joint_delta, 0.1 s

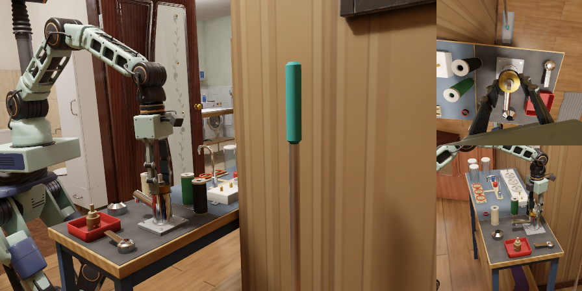R joints 20 50 4 69 -3 60 168, 627 -191 123, 2 0 -100, -8 -100 0, 50. Torso joints 363. Camera 1028 -974 365, -28 94 -17, 96 28 -5

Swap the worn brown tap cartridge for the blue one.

R502501503499502504494510
